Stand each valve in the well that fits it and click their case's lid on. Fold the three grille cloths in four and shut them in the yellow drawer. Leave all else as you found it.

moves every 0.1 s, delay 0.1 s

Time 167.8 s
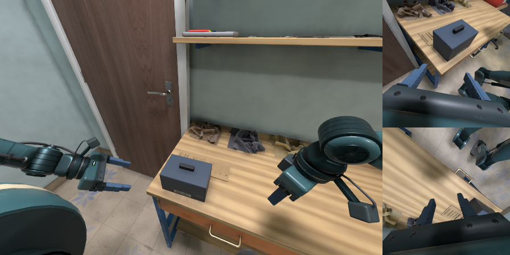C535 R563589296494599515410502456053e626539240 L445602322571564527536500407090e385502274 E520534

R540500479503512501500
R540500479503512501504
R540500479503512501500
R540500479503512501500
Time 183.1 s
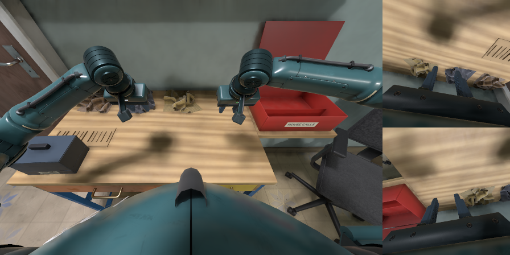C550 R534590349498590543400500494039e605543300 L457590348500591542400500500038e396568292 E500549

R483521533500491500500 L511521533
R482521534500491500497 L511522534
R482521535500491500500e477508513 L511522535
R481522536501490500500e476508512 L511522535501500500497
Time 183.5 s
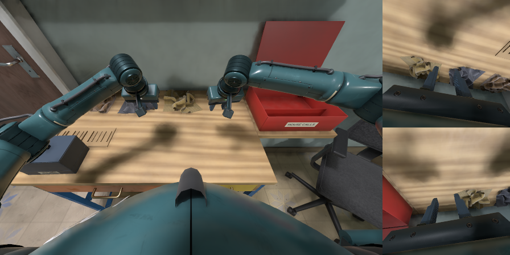C550 R527599363492591541402500481036e595547306 L461599363500591542400500500038e405571297 E500549

R481521536501490501500 L512521535
R481521535500490501497 L512521535
R482522534500491500500 L511522535500499499500
R482521534501491500500 L510522534500499499497
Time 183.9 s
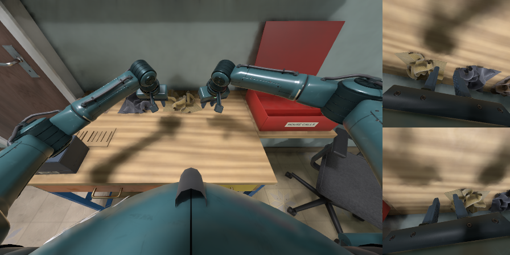C550 R519609378486591539406500467033e583552310 L466609378499591542400499499035e416572302 E500549

R483521531501492501500 L509522530
R486520527501494501500 L508521526
R489520521501496500500 L505519520
R492518515500497500500 L503517515
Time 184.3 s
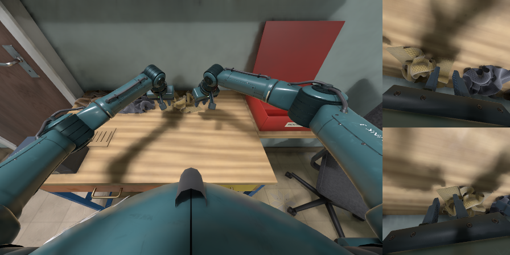C550 R512618390482591538410500457033e568558312 L470618390499591542400500499032e427573306 E500549

R495515510 L501514510
R497512506 L500511506
R498507504 L500507503
R499503502 L500504502
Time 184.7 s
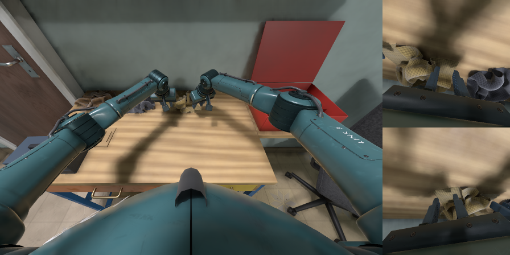C550 R510624394481591537410500455033e561561312 L470624394500591542400500499032e431573307 E500549

R499501501
hold
hold
hold
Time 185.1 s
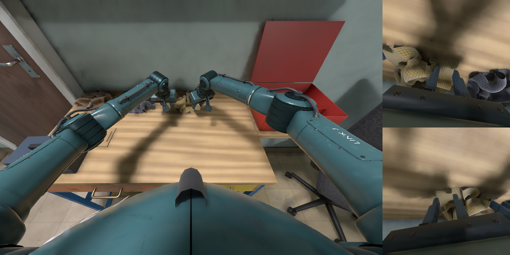C550 R510625395481591538410500456033e561561312 L470625394500591542400500499032e431574307 E500549

R500502501 L500501501
R499504502 L500503502
R498506503 L500506504
R498508505 L500509506
R498509505 L500509505
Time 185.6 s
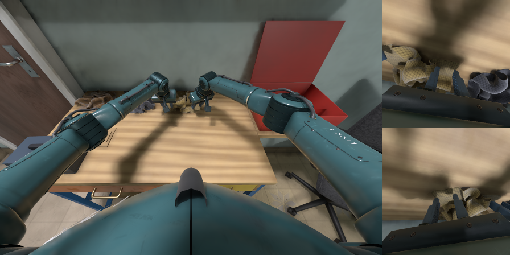C550 R510627396481591538410500456033e557562312 L470627395500591542400500499032e434574307 E500549

R498509503 L500508504
R498507502 L500507502
R500506501 L500506501
R500504500 L500504500
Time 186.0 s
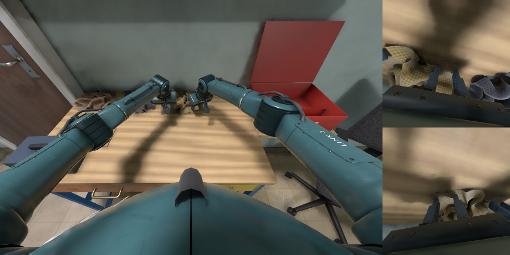C550 R509630397481591538410500456033e553564311 L470630397500591542400500499032e436574307 E500549

R500502500500500500497 L500502500
L500502500
hold
hold
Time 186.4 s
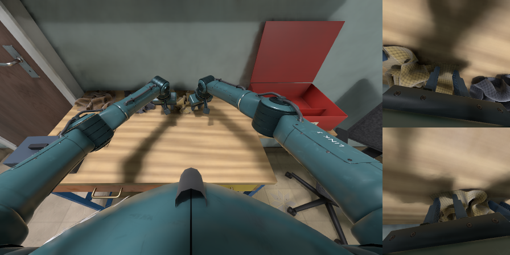C549 R509631397481591538410500456030e553564312 L470631397500590543400500499032e436574307 E500549

hold
hold
R500502500500500500497 L500502500500500500495
hold
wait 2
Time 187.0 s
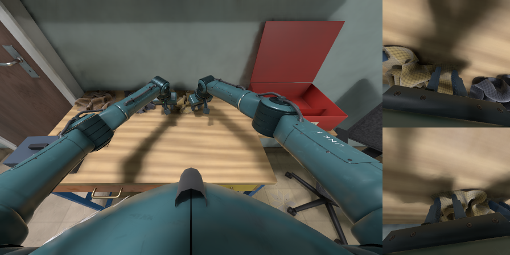C549 R509631397481591538410500455027e553564312 L470631397500590543400501499027e436574307 E500549

R501502500500500500495 L499502500499500501496
hold
hold
hold
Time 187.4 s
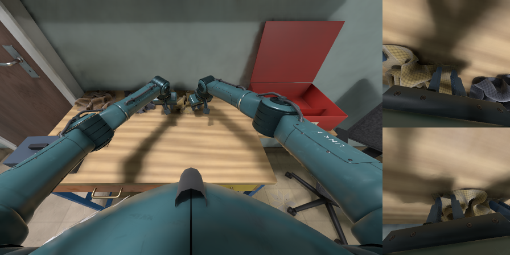C549 R509631397481590538411500455022e553564312 L470631397500591542400500499023e436574307 E500549

R500502500499500500496 L499502500500500500495
hold
R500502499
hold
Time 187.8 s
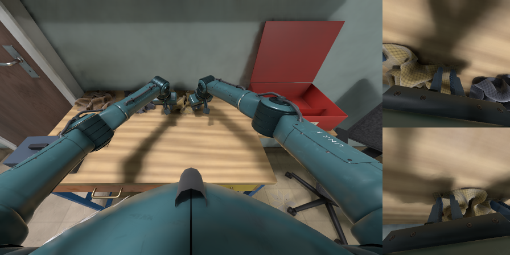C549 R509631397481591538411500455019e553564312 L470631397500590543400501499018e436574307 E500549

R501502500500500500495 L499502500500500501495
hold
hold
hold
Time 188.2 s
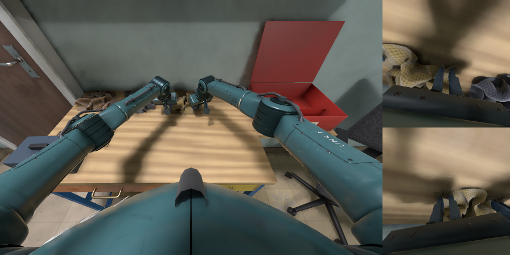C549 R509631397481590538411500455014e553564312 L470631397500590543400500499013e436574307 E500549

R500502500500500500496 L499502500499500500496
hold
R500502499499500500497
hold
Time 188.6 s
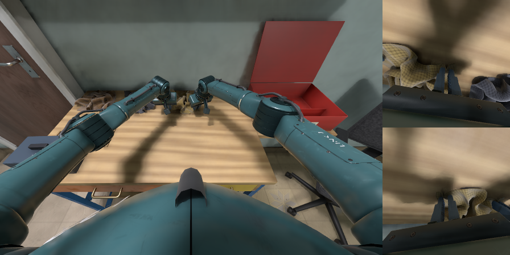C549 R509631397481591538411500455004e553564312 L470631397500591542400500499009e436574307 E500549

L500502500500499500497
hold
L499502500500500501504
hold
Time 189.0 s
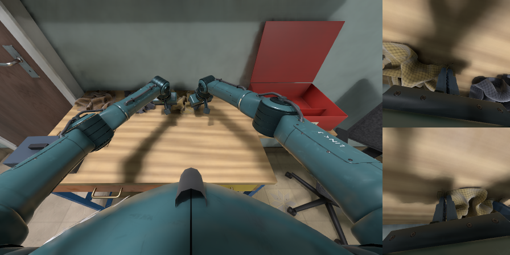C549 R509631397481591538411500455004e553564312 L470631397500590543400500499004e436574307 E500549

R500502500500500500495 L500502500499500500495
L500502500
hold
hold
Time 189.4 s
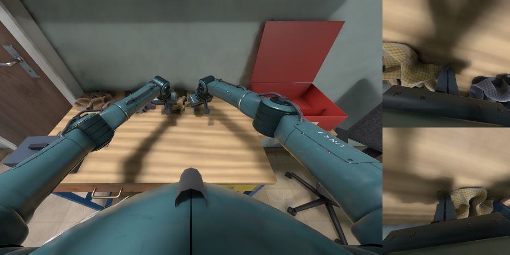C549 R509631397481590538411500455002e553564312 L470631397500591542400500499002e436574307 E500549

hold
hold
hold
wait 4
R500501499500501500500 L500501499
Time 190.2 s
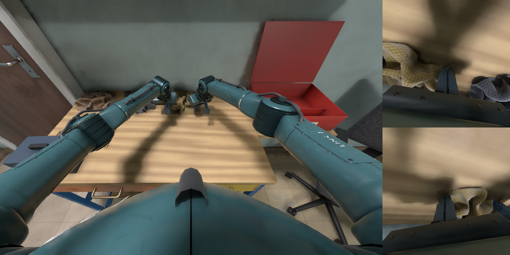C549 R509631397481590538411500455002e553564312 L470631397500591542400500499002e436574307 E500549

R500500499 L500499498
R501496497500502500500 L500495497
R503490495499503500500 L501490496e491496500
R505485493499504500500e519489503 L501485494
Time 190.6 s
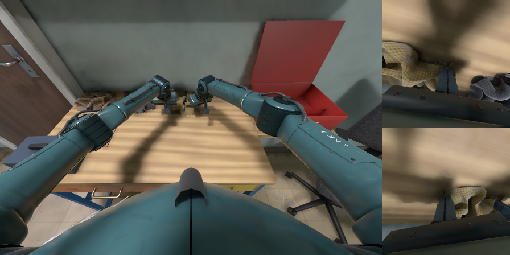C550 R510629396482591538409500458002e557563312 L470628396500591542400500499002e434574307 E500549

R505482491500505500500e521487504 L502482492
R506481489500506500500e523488502 L503481489500500500500
R508480486500506500500e525488501 L504480486
R510480482500505500500 L505480483
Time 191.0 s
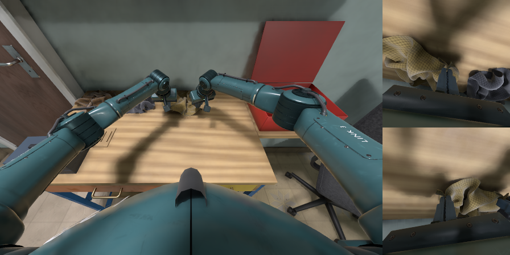C550 R512620391485591540406500466002e568558313 L472620391499591542400500499002e428572306 E500549

R511479480500505500500 L506479480
R512479478499506500500 L507479478
R513479477499506500500 L507479477
R513479477499506500500 L507479477
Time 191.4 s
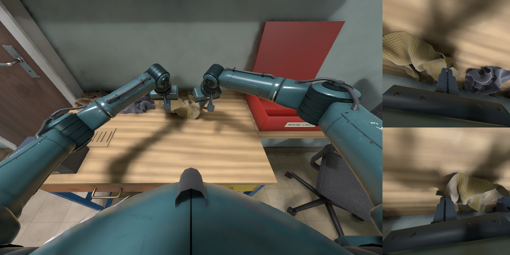C550 R517611382489590541404500474002e580553311 L474611382499591543400500499002e423572305 E500549

R513479477500505500500 L507479477
R512479477500505499500e522486493 L507479477
R513479477499506499500e520485493 L507479477
R513479478499506500500 L507479477
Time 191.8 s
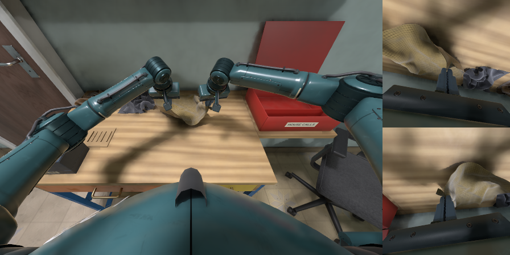C550 R523602372492590542402500482002e590547308 L477602371500591542400500499002e419571304 E500549

R512479478500505500500 L507479477
R512478477500505500500 L507478477
R512478477499505500500 L507478477e498492502
R512479478499504500500 L506478477
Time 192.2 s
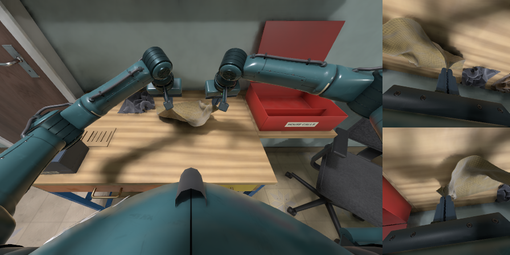C550 R528592362495590542401500489002e597542305 L481592361500591543400500499002e419569305 E500549

R511478478500503500500 L506478477e498486504
R511478477500503500500 L506477478500500500500e494478505
R511477478499503499500 L506477478e494472506
R511478478499503499500 L506478477e494470505
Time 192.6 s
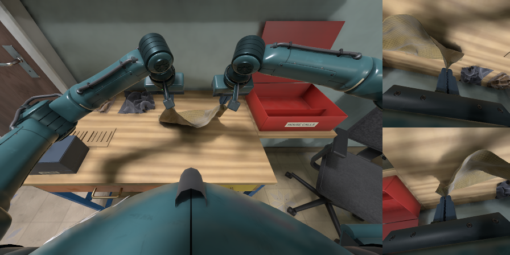C550 R533583352497591542400500494002e603538301 L483582351500590543400500499002e417560307 E500549

R511478478500503500500 L506478477e495469504
R511478478500502500500 L506478478e496468503
R510479479500502500500 L506479479e497466502
R508483483500502500500 L505483483e498470501
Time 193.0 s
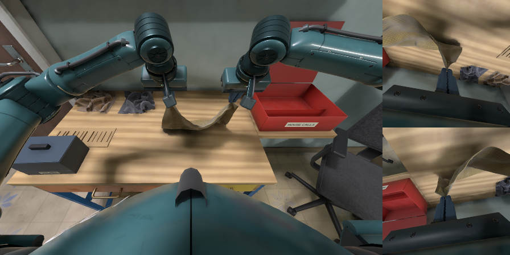C550 R537573342498590543400500497002e609533296 L486573342499590543400500499002e415546308 E500549

R506487487499502500500e504495495 L504487487e499476500
R504492493e502496497 L503492492e499483498
R502496496 L501495496e499489499
L500498498e498494499
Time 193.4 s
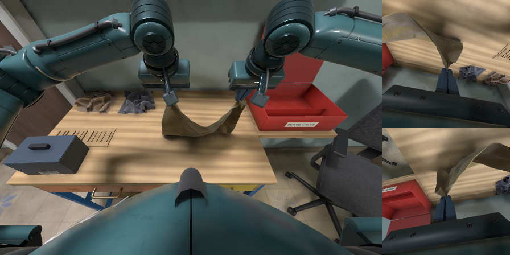C550 R539569338499591542400500499002e610531294 L487569338499591542400500499002e415538308 E500549

hold
hold
hold
hold
hold
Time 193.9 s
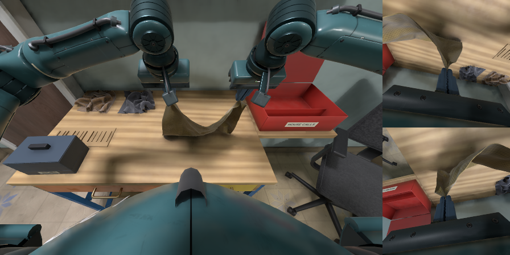C550 R539569338499591542400500499002e610531294 L487569338500591542400500499002e414537308 E500549

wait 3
R501499500 L500499500
R502497499 L499497500e497491498
R504493499 L497493499e496487497
R505489498 L494489498e495486496
R507485498 L492485497e492483494
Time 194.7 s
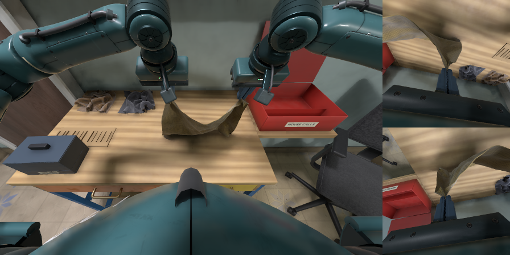C550 R540566338499591542400500498002e611530293 L485566337499591542400500499002e413533307 E500549

R509482497500501499500 L491482496e491479492
R510480497 L490480496e492482492
R510480497 L490480496e493487493
R509483497 L492483497
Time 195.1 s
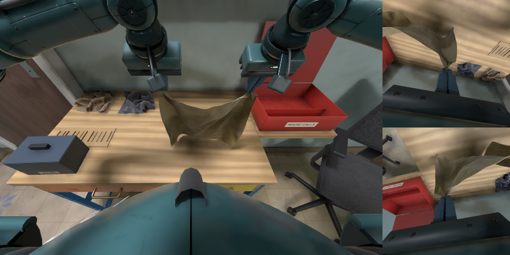C550 R545558337500591542400500499002e613527290 L481558336499591542400500499002e409526304 E500549

R507488498500500500500 L494487498
R504492499 L496492499
R502496500 L498496500e497493497
L499499500e498493497
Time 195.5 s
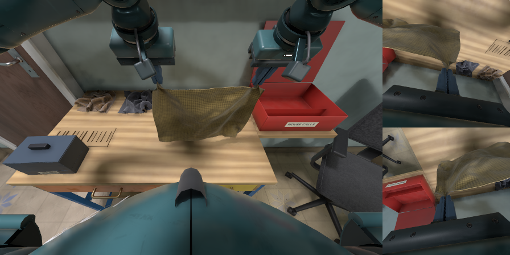C550 R547553336500591542400500499002e614526289 L479553335499591542400500499002e408523302 E500549

hold
hold
hold
hold
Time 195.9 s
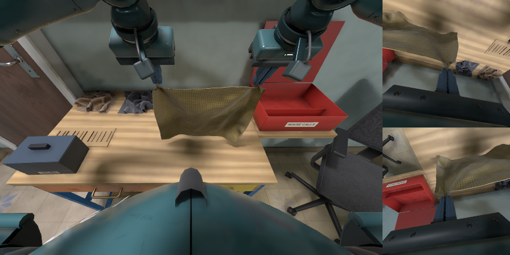C550 R547554336500591542400500499002e614526289 L479554335499591542400500499002e407522302 E500549

hold
L500500500
hold
hold
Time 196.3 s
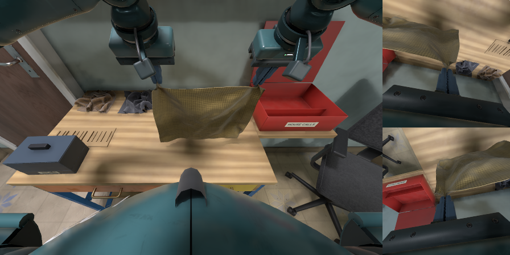C550 R547554336500591542400500499002e614526289 L479554335499591542400500499002e407522302 E500549

hold
hold
hold
hold
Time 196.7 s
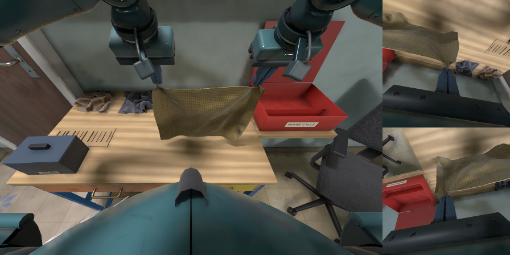C550 R547554336500591542400500499002e614526289 L479554335499591542400500499002e407522302 E500549

hold
hold
hold
hold
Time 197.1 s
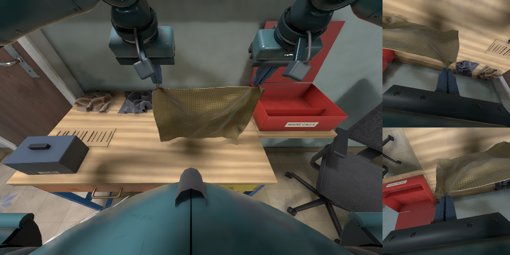C550 R547554336500591542400500499002e614526289 L479554335499591542400500499002e407522302 E500549

hold
hold
hold
hold
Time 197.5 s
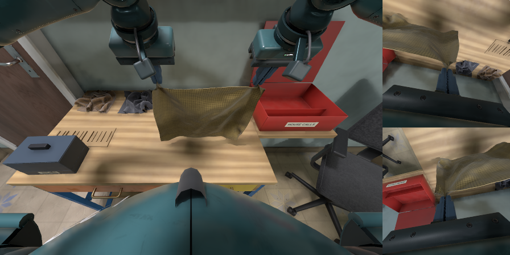C550 R547554336500591542400500499002e614526289 L479554335499591542400500499002e407522302 E500549

hold
hold
hold
hold
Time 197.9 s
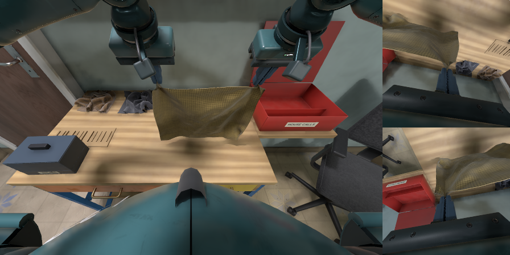C550 R547554336500591542400500499002e614526289 L479554335499591542400500499002e407522302 E500549

hold
hold
hold
hold
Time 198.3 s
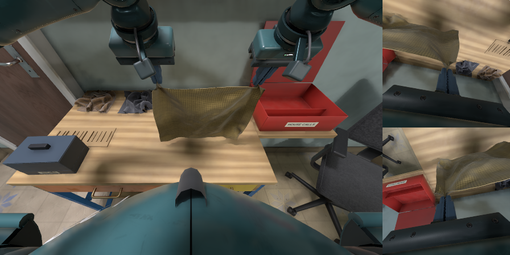C550 R547554336500591542400500499002e614526289 L479554335499591542400500499002e407522302 E500549

hold
hold
hold
hold
hold
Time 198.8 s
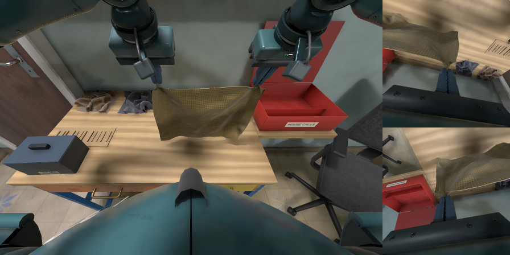C550 R547554336500591542400500499002e614526289 L479554335499591542400500499002e407522302 E500549

hold
R500500499 L500500499
R500500498 L500500498
R500500495 L500500495
R500500492 L500500492
R501500488 L500501488
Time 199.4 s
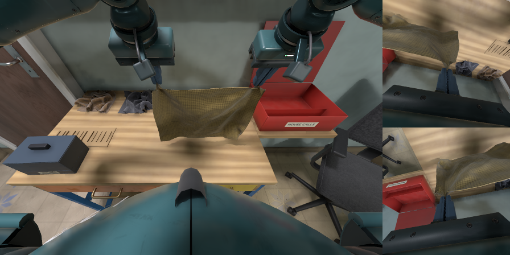C550 R547554334500591542400500499002e615526288 L479554334499591542400500499002e407522302 E500549

R501501484 L500501484
R501502480 L500501480e497491495
R501502478 L500502478e496484492
R501501476 L500502476
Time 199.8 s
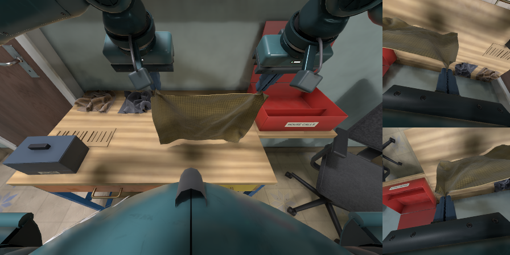C550 R547554327500591542400500499002e617526286 L479554326499591543400500499002e406519299 E500549

R501502475 L500502475
R501502475 L500502475
R501502475 L500502475
R500502476 L500502476
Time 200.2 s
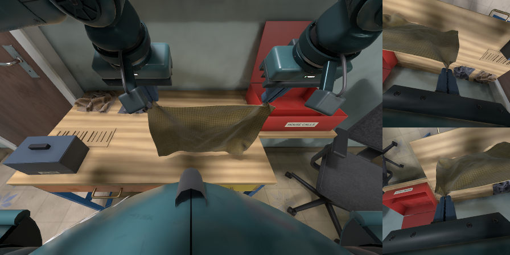C550 R547555316499591542400500499002e619525283 L479555315500591542400500499002e406517299 E500549

R500503477 L500502477
R501503481 L500503480
R501504485 L500504485
R500506491 L500506491
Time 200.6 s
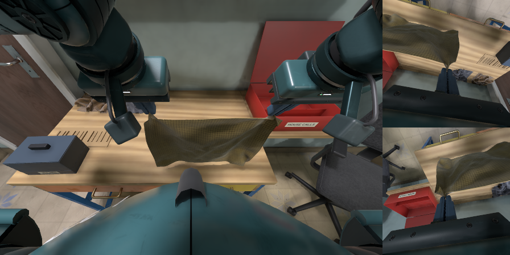C550 R547556307500591542400500499002e620525281 L479556306499591542400500499002e407515299 E500549

R500507497 L500507497
R500508503 L500508503
R500509507 L500509507
R500510510e501503500 L500511511
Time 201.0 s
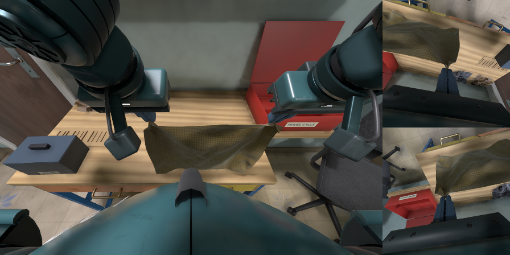C550 R547560306499591542400500499002e621526281 L479559305499591542400500499002e407517299 E500549

R500511513 L500511513
R500512515 L500512515
R500514516 L500514516
R499515517 L499515518
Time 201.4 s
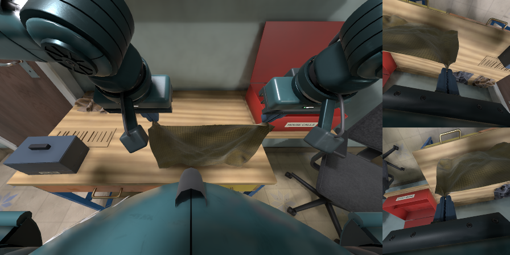C550 R547565312500591542400500499002e621529282 L479565311499591542400500499002e406522300 E500549

R499516518 L499515519
R500516518 L500516519
R500516519 L500517519
R499516519 L500517518
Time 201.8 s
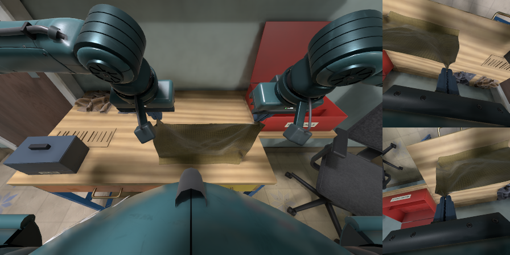C550 R547572320500591542400500499002e620534284 L479572319499591542400500499002e405527301 E500549

R499516519 L500516519e499508501
R500516519 L500516519e499507501
R500517518 L500516519
R499517519 L499517519
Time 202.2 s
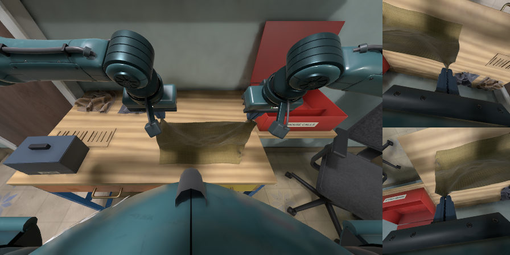C550 R547579328500591542400501499002e619537286 L479579328499591542400500499002e404531302 E500549

R499516519 L499517519e499516502
R500516519 L500517519
R500516518 L500516519
R500516518 L500516519
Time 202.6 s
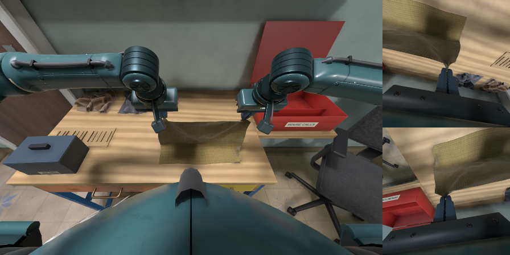C550 R547586337500591542400501499002e617541289 L479586336499591542400500499002e405537303 E500549

R499517519e497505505 L500516518
R499517519500500501500e495503506 L500517518
R500516519 L500517519
R500516519 L500516519
